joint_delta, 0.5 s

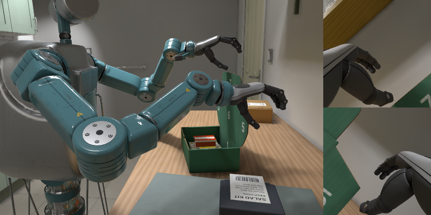R joints 57 47 -45 107 13 -52 54, 660 -246 1058, 63 7 -78, 77 3 63, 67, tips 15 6 124, 21 88 125, 4 88 125. L joints 68 11 -42 103 3 -63 41, 644 6 1205, 74 -26 -62, -59 17 -79, 58, tips 15 -11 125, 21 -83 125, 5 -83 125. Torso joints 294. Base. Camera 336 -879 1230, 6 98 -21, 100 -7 -4

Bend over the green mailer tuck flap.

R497498499493492510500501t500500500i500500500m500500500 L515450451409379568568501t500500500i500500500m500500500 B500500500
